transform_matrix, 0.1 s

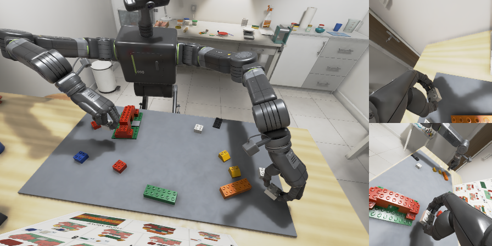R 525 -76 106, 0 0 -100, 24 97 0, 27, tips 15 25 124, 23 68 125, 6 67 126, -11 43 56, -22 42 51. L 732 450 72, 0 0 -100, -74 -67 0, 27, tips 14 -25 124, 23 -67 125, 6 -67 125, -10 -43 56, -22 -42 51. Base. Camera 965 172 525, -74 3 -68, -1 100 5
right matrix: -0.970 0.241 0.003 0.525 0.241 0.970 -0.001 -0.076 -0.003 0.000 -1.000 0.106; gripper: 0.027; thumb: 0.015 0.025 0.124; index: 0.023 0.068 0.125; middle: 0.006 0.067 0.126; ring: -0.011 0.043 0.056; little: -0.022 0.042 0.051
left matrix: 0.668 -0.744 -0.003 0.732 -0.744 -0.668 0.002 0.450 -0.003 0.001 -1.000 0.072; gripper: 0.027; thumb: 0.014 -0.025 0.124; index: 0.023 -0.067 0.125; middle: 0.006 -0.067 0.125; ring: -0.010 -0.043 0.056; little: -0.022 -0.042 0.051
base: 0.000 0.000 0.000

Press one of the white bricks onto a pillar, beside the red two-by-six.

right matrix: -0.999 0.047 0.001 0.506 0.047 0.999 -0.001 -0.048 -0.001 0.000 -1.000 0.105; gripper: 0.012; thumb: 0.015 0.036 0.122; index: 0.023 0.062 0.124; middle: 0.006 0.061 0.124; ring: -0.010 0.043 0.056; little: -0.021 0.041 0.051
left matrix: 0.667 -0.745 -0.003 0.732 -0.745 -0.667 0.002 0.450 -0.003 0.001 -1.000 0.072; gripper: 0.012; thumb: 0.015 -0.034 0.123; index: 0.023 -0.063 0.124; middle: 0.006 -0.063 0.124; ring: -0.011 -0.042 0.056; little: -0.021 -0.041 0.052
